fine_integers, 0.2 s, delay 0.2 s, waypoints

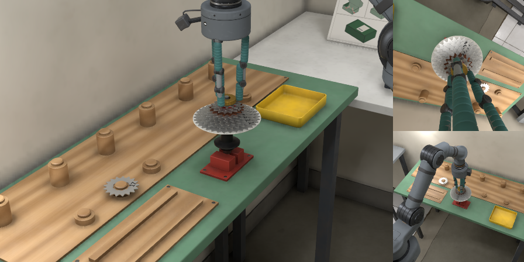R 620 -94 171, 0 1 -100, -92 40 0, 39. Base. Camera -37 982 775, 50 -72 -48, -83 -55 -3
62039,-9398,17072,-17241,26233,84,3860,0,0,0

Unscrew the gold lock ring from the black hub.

61990,-9500,17008,-22818,21578,91,3300,0,0,0
